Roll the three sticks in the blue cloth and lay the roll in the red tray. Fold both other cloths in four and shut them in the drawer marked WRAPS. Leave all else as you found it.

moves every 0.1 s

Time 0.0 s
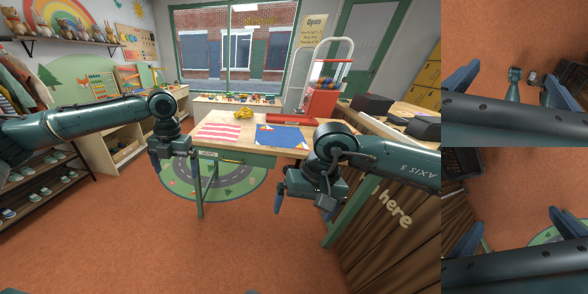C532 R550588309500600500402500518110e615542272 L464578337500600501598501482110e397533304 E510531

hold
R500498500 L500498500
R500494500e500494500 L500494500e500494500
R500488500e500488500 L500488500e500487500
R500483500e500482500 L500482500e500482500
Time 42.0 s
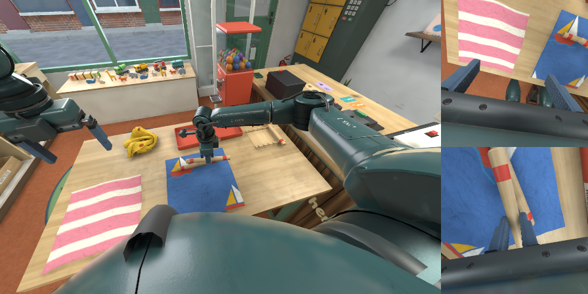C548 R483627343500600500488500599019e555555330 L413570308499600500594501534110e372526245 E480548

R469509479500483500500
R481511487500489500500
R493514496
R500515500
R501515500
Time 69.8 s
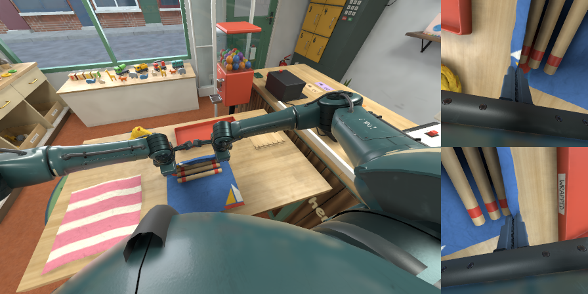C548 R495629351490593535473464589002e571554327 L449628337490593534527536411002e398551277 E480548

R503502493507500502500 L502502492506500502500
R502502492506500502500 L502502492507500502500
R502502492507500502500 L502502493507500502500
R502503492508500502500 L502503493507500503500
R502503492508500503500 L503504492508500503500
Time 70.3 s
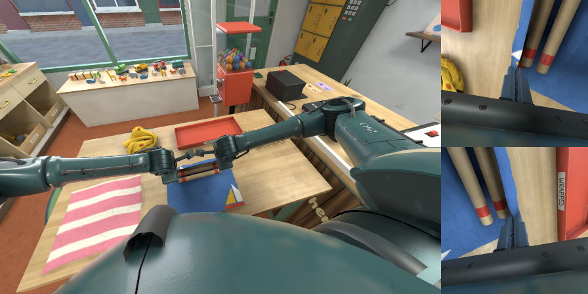C548 R496630347487587547475451584002e574557325 L450629333486587546525549416002e396553275 E480548

R502504493509500503500 L503505492509501503500
R502504493509500502500 L502504493509500502500
R501502495 L501502495505500501500
hold
hold
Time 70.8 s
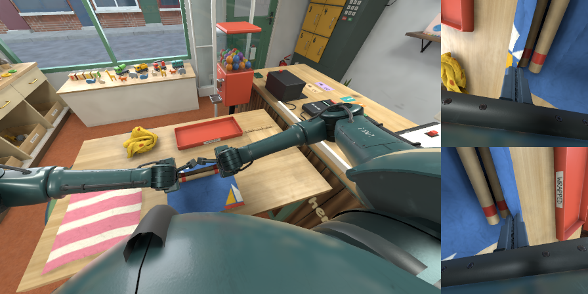C548 R497631344484582555477443579002e576560324 L451631331484582555523557421002e396556274 E480548

hold
hold
hold
hold
hold
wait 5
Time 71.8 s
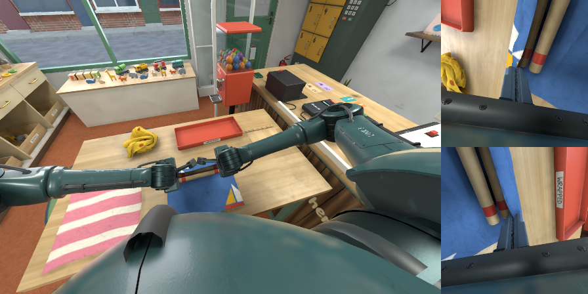C548 R497631345484582555477443579002e576560324 L451631331484582555523557421002e396556274 E480548

R500500500501500501500
hold
R500500500500500500500
hold
hold
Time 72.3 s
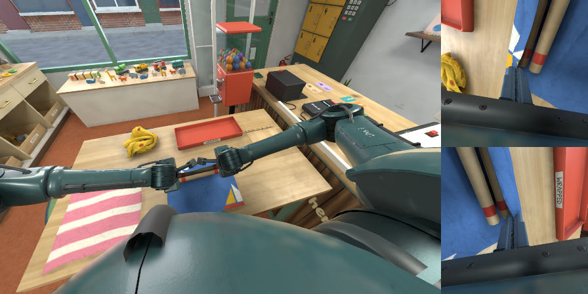C548 R497631345484582555477443579002e576560324 L451631331484582555523557421002e396556274 E480548

hold
R501501497501500500500 L501500497501500501500
R502501495 L501501495502500501500
R502501494502500501500 L502501494
R502500494502500501500 L502501494502500500500e500499500
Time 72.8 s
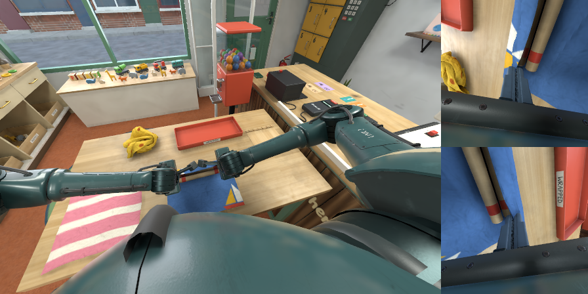C548 R497631343483581557477441577002e576561324 L452631329483581556523559422002e396557274 E480548

R502501493 L502501493
R502501494502500500500 L502500494502500501500
R502501494 L502501494
R501500494502500501500 L502501494502500501500
R501500497
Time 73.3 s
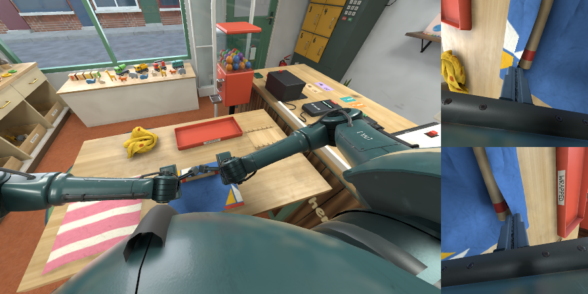C548 R498632339483579559478438576002e577563323 L453631326483579559522562424002e396558274 E480548

hold
hold
hold
hold
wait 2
R501500498499500500510 L500500498499500500510
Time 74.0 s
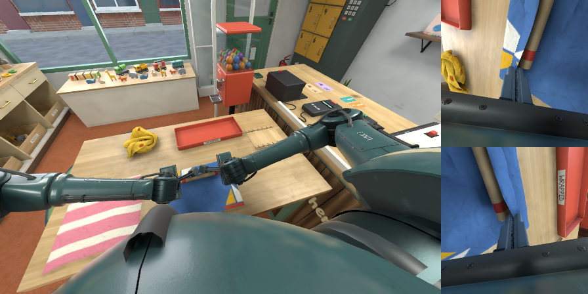C548 R498632339483579559478438576002e577563323 L453631326482579559522562424002e396558274 E480548

R501500497499500499513 L501500497498500499513
R501499497499500499500 L501499497
R500499496498500500510 L501499497499500500509
R501500497498500500500 L501500496499500500500
R501500497 L501500497498500499500
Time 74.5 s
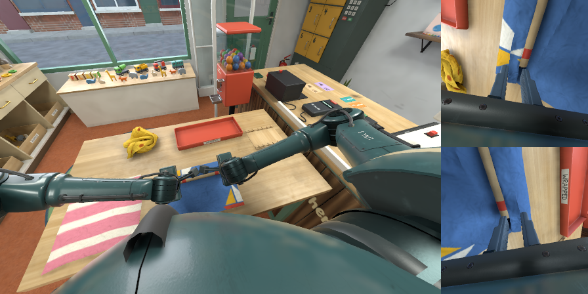C548 R499632338483581557477441577022e577562323 L453631324483581557523559423021e396558274 E480548

L500500498
L500499500500500500500
hold
hold
R499499501497500499495 L501500501497500499495
R498498501494500498489e496491505 L501498502494500498489
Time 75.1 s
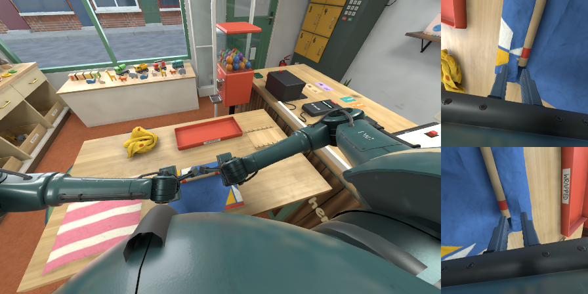C548 R499632337484582556477442578019e577562323 L453631324484582555523557421021e396557274 E480548

R497497502493500498500 L502497503493500498500
R497497501493500498497 L501497503494500498496
R498497501493500498500 L502497503494500498500
R498498501493500498495 L501497503493500498494
R497497502493500498500 L502497502493500498500
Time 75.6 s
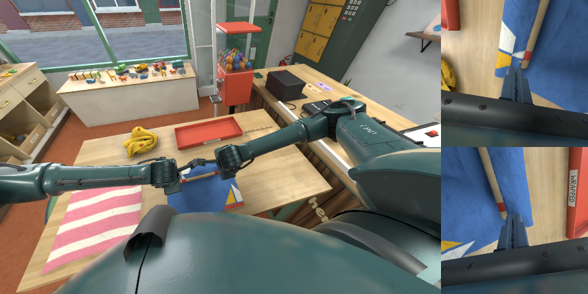C548 R498630338487589544475454585000e576558325 L454629325487589544525546415000e396554275 E480548

R497497502493500498500 L501497503493500498500
R498499502493500498500 L500499503493500498500
R499501503492500498500 L499501503492500498500
R499502504491500497500 L499502504491500497500
R499502504491500497500 L499502504491500497500
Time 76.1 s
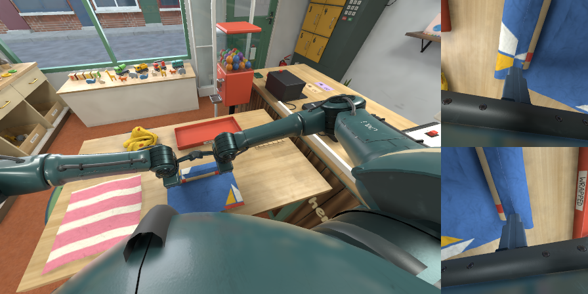C548 R496630339491595531473468591000e573555326 L454629327491595531527532409000e397552276 E480548

R499502504491500497500 L499502504491500497500e504496504
R499502504491500498500 L499502504492500497500
R499501504491500498500 L499501504492500498500
R499501503492500497500 L499501503491500498500
R500503502493500498500 L500503502493500498500
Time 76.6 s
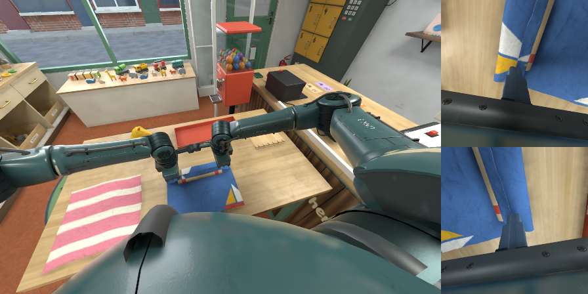C548 R496630341496599515472485595000e570554327 L454630329495599515528515405000e399552278 E480548

R500505501495500499500 L500505500495500498500
R500506500496500499500 L500506500496500498500
R500506500496500499500 L500506500496499499500
R500504500497500499500
L500501500499500500500
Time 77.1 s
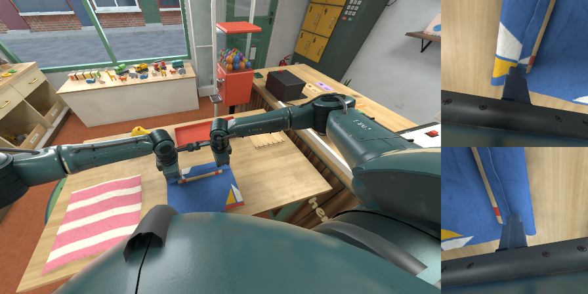C548 R496633341498600507471493596000e568556327 L454633329498600507529507404000e401554278 E480548

hold
hold
R500501500 L500501500
R501501499 L500502499
R501501497 L501502498
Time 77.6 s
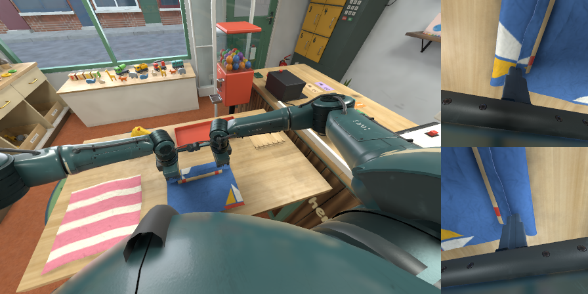C548 R496633341498600507471493596000e568556327 L454633328498600506528507404000e401554278 E480548

R501501496 L501501496
R501501495 L501500495
R502500495 L501500495
R502500496 L501500496
R502500496 L501500496
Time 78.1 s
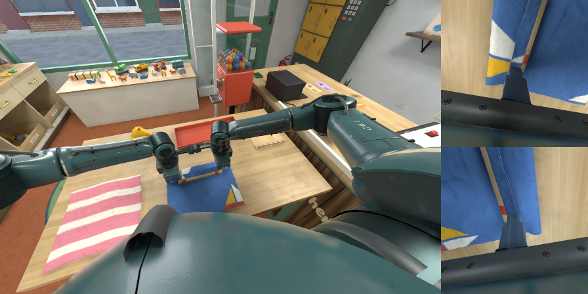C548 R497634339498600507471493596000e569556327 L455633326498600507528507404000e400554278 E480548

R501500495 L501500495
R501500496 L501500496
L501500498
R500500499
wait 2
R499500501 L500500501
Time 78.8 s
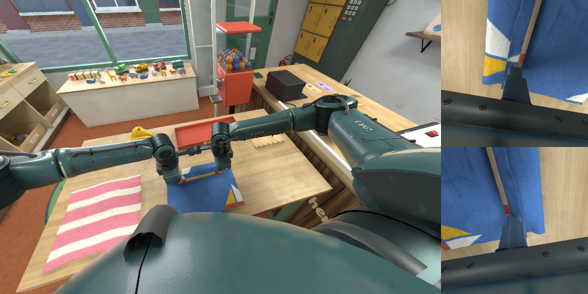C548 R497634337498600507471493596000e570556327 L455633325498600507528507404000e400554277 E480548

R499501503 L499501503
R499501504 L499501504
R499501504 L499500504
R499500504 L499500504
R499500504 L499501504
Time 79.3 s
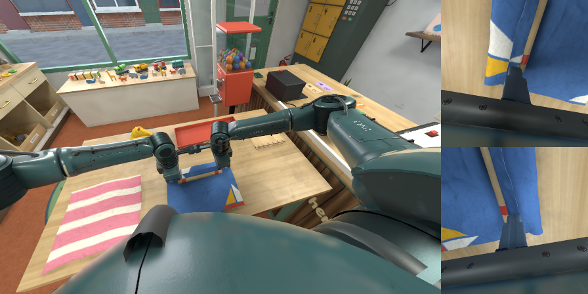C548 R497634339498600507471493596000e569556327 L454633327498600506528507404000e400554278 E480548

R499501503 L499502502
R500502501 L499502500
L499502500
L500502500
R500502500
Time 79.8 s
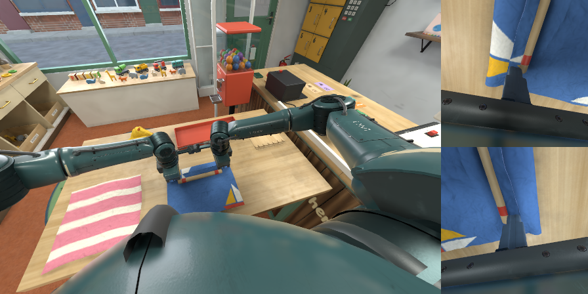C548 R496634340498600507471493596000e569556327 L454634327498600507528507404000e400555278 E480548

hold
hold
R501501498 L500502498
R501501496 L501502496
R501502495 L501502495
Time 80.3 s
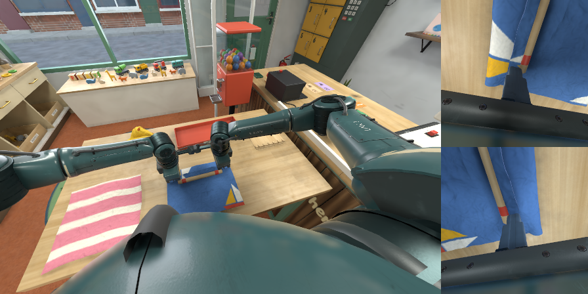C548 R496634339498600507471493596000e569556327 L454634327498600507528507404000e400555278 E480548

R502501495 L501502495
R502501495 L501502494
R501502495 L501502494
R502502496 L501502495
R502502496 L501502495
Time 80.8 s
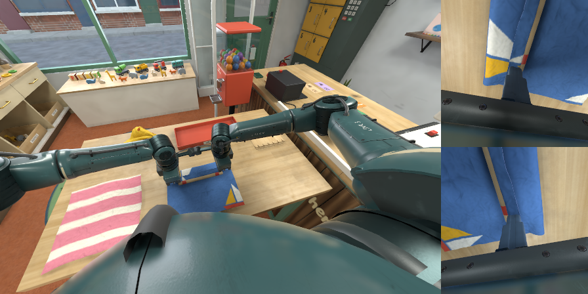C548 R497634337498600507471493596000e570556327 L455634324498600507528507404000e399555277 E480548

R501502497
hold
hold
R500498500499500499510 L500499499498500500510
R500494500497500499508 L500495499497500499508
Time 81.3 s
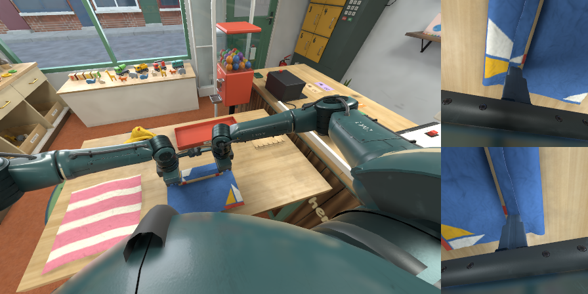C548 R498634336498600506471494596003e570556327 L455633323498600506528506404000e399555277 E480548

R499491500497500499500 L501491500497500499500e501494502
R500490499497500499500 L500490499497500499510e500492502
R500490499497500499504 L500491499497500499500
R501492497497500499510e502494501 L501492497497500499515
R505496485e507496499 L504496484
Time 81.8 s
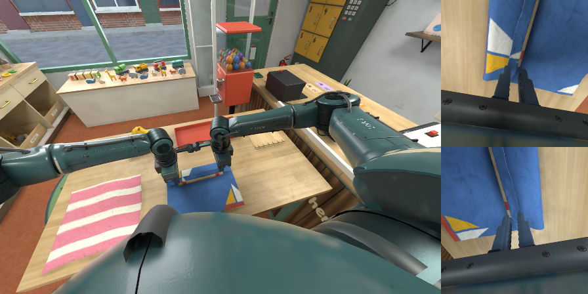C548 R498629335500600501471500596016e570554327 L456629322500600500529500404016e399552277 E480548

R511502470500500500506e511499497 L507501469500500500506
R513504463 L509504462500500500500
R513504463500500500506 L509504462500500500506
R513504464 L509504462
R513504464499500500506 L509504462499500500506
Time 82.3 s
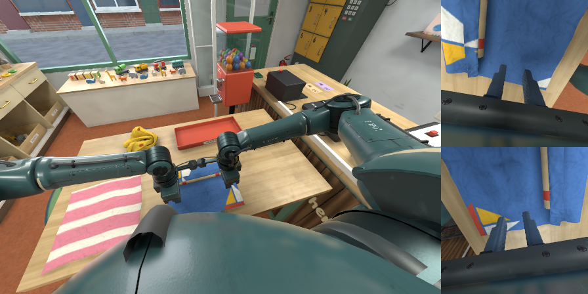C548 R504630317500600501471499596028e576555325 L460630304500600501528501404028e394553274 E480548

R513504463 L509504462
R512504465 L509504465e498504497
R507502479 L506502478
hold
L500500499
